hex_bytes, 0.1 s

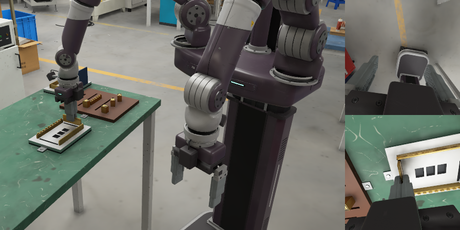R -323 609 1119, 0 100 0, -40 0 -92, 4. L 76 492 610, 0 100 0, -73 0 69, 94. Base. Camera 1459, 2 46 89, 100 -5 0

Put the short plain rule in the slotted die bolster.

80280881F800800800FEE800800800800800800000800800800
